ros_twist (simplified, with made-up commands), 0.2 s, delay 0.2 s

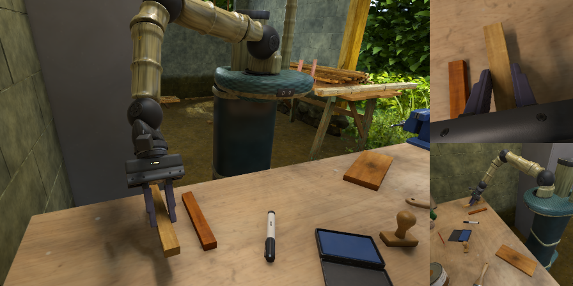R 562 -375 59, 66 11 -74, 18 -98 2, 26. Camera 960 -360 386, -90 19 -39, 20 98 1

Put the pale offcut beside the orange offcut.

twist: {linear: {x: -0.003, y: -0.006, z: -0.003}, angular: {x: 0.00, y: 0.00, z: 0.01}}
gripper: {position: 0.000}
